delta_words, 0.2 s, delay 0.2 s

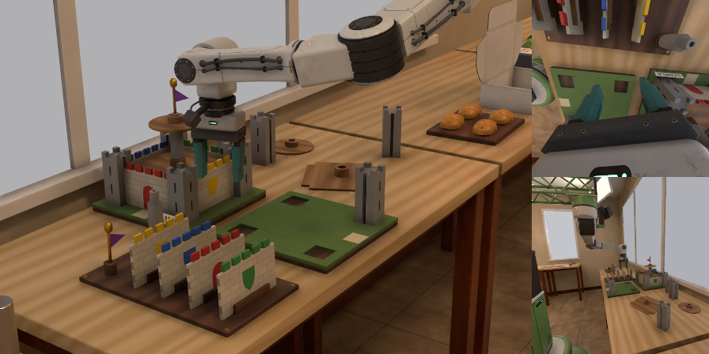R -101 599 1610, 0 100 -1, -94 0 34, 65. Base. Camera 771, -1 35 93, 100 2 0

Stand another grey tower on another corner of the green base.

R right 34 down 1 away 62 cw 6 open 9 B500500500
